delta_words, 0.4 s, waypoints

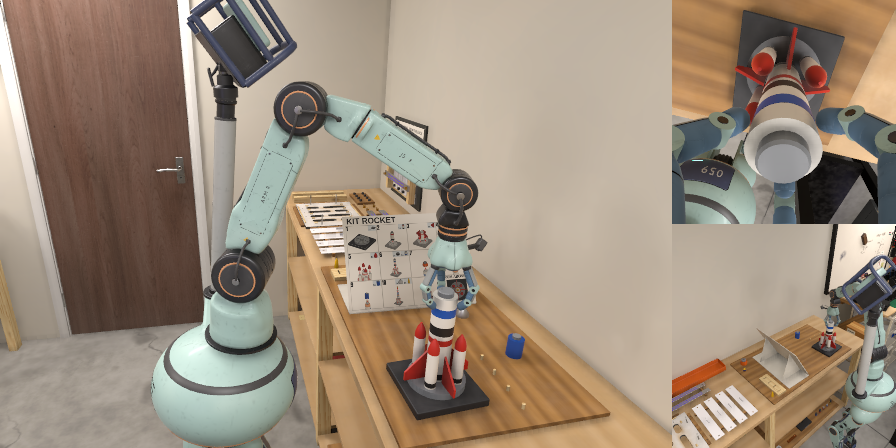R 252 486 868, 1 100 1, -2 1 -100, 56, tips 0 -37 145, 31 18 146, -30 18 145. Base. Camera 1595, 1 34 94, 100 -2 0

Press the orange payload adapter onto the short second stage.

R right 1 tipaway 0 open 10t500497501i505503500m494503501 B500500500
